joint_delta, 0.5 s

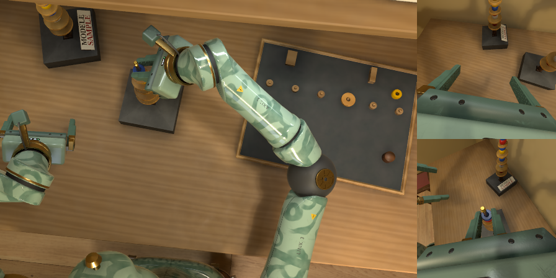R joints 116 17 -68 75 -101 86 -43, 627 48 266, 15 69 -71, 98 -20 1, 21. L joints 149 54 -103 138 118 -117 118, 504 248 218, 64 24 -73, 8 -97 -24, 110. Torso joints 146. Base. Camera 323 -120 1154, 19 2 -98, 10 -100 0

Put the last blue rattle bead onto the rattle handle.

R492503499507498494502497 B500500500
